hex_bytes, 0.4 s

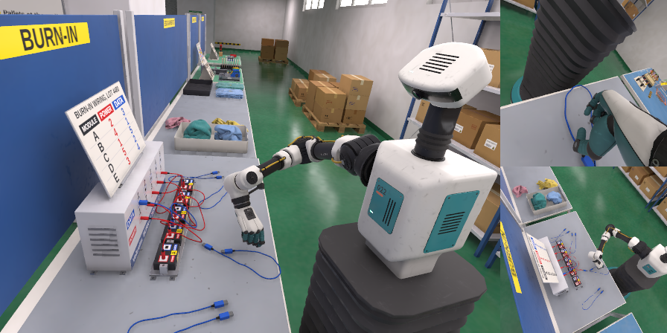R 59 721 842, -3 100 -2, 60 0 -80, 15, tips 17 26 106, 17 68 108, 6 44 74, -10 40 66, -22 39 59. Base. Camera 1619, 3 44 90, 100 -8 0

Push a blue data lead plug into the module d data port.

8058007CB800800800D82800800800800800800800800800800800800800800800800800800
